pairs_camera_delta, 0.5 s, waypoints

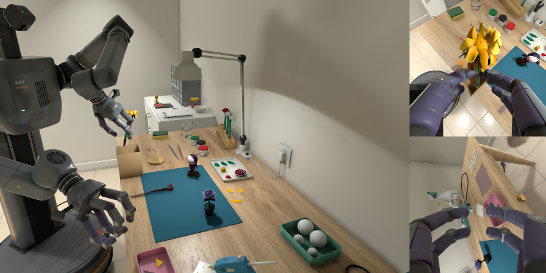R -203 244 664, 78 61 -15, -47 73 50, 29, tips 22 -24 156, 22 24 156, -22 25 157, -22 -25 156. L -341 -26 1102, 25 60 76, 90 14 -41, 0, tips 23 11 174, 22 -9 174, -22 -39 178, -22 41 178. Camera 599, 1 -93 -36

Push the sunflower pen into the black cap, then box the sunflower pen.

R: position x=+0 y=+0 z=+0 thumb thumb_x=+0 thumb_y=+0 thumb_z=+0 index index_x=+0 index_y=+0 index_z=+0 middle middle_x=+0 middle_y=+0 middle_z=+0 ring ring_x=+0 ring_y=+0 ring_z=+0 | L: position x=-5 y=-8 z=+39 rotation rx=+9.2 ry=+2.0 rz=-2.2 grip=-1 thumb thumb_x=+0 thumb_y=-29 thumb_z=-17 index index_x=+0 index_y=+40 index_z=-27 middle middle_x=+0 middle_y=+0 middle_z=+0 ring ring_x=+0 ring_y=+0 ring_z=+0
